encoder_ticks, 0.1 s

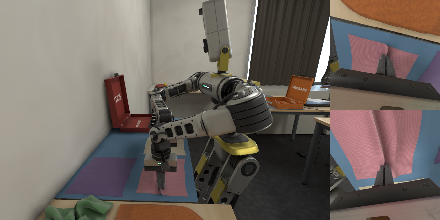R joints 74 -5 -94 87 -106 87 14, 341 109 13, 0 0 -100, 98 -20 0, 2. L joints 100 62 -123 114 84 -66 -50, 382 283 13, 0 0 -100, 98 -21 0, 2. Torso joints 421. Base. Camera 461 841 466, -16 -95 -28, -99 17 0
2892,1995,982,3033,848,3036,2205,2,3188,2752,643,3344,3005,1300,1476,2,421,0,0,2048

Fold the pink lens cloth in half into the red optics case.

2891,1996,981,3034,848,3037,2206,4,3189,2752,644,3344,3006,1300,1476,4,421,0,0,2048
